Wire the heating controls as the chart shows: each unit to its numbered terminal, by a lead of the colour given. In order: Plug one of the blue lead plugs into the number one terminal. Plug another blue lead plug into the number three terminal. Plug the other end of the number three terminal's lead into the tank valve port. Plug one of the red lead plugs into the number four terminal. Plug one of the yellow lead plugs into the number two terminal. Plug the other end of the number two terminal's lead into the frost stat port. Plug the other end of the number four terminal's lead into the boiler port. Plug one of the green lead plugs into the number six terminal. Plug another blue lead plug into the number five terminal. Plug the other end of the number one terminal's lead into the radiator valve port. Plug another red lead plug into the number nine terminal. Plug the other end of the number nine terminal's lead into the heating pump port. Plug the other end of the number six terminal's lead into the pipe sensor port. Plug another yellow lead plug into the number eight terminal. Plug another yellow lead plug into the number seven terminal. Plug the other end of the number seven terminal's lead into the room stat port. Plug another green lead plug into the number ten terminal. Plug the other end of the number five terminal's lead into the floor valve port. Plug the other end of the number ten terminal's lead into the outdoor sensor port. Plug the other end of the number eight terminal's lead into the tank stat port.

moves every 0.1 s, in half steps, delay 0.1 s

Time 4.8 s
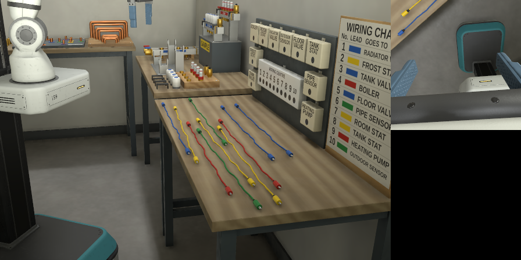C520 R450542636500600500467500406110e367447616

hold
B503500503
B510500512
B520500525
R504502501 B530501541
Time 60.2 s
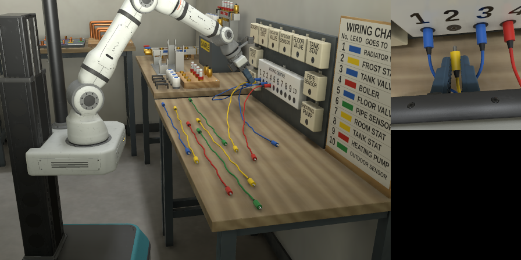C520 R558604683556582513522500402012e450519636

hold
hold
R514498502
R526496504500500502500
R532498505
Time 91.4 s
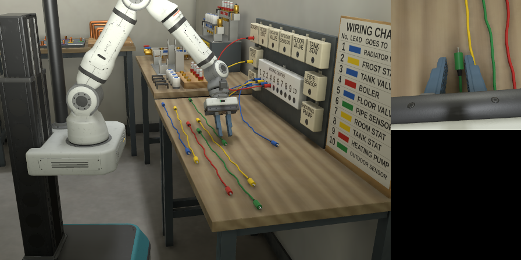C520 R525628580513582444403500477023e450515611

R500526498
R500516500500500500500
hold
hold
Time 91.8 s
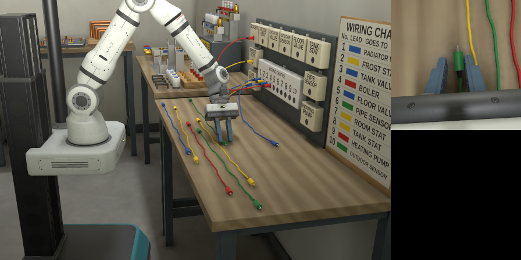C520 R525632580513582444402500478023e454517610

R500500500500500500477
hold
hold
hold
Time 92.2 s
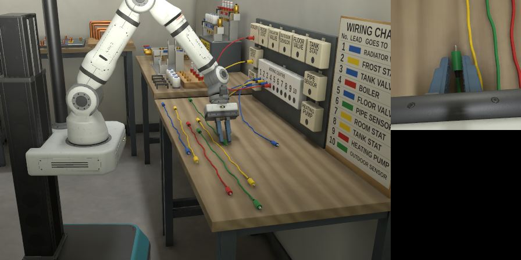C520 R525632580513582444403500478013e454517611

hold
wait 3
R500470502
R501442504500496500500
R508424513500484500500
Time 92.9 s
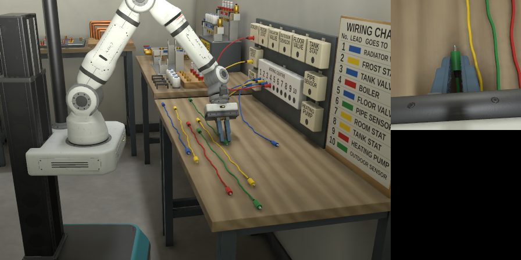C520 R525631580513582444403500478012e453516611

R515426523500472500500
R521436536500464500500
R522446542500462500500
R527456547500462500500
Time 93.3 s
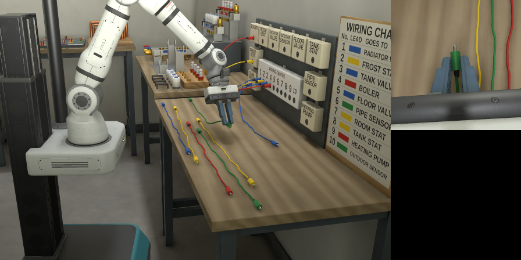C520 R527616584522582447408500462012e442510611

R528460551500462500500
R530466555500462500500
R531470558500462500500
R531476558500462500500
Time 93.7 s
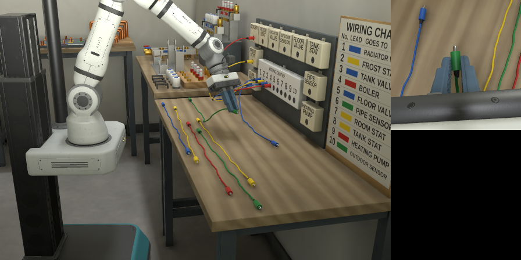C520 R533608594535582455421500438012e436508613

R533478560500462498500
R533480562502462498500
R533484562502462500500
R533486562500462500500
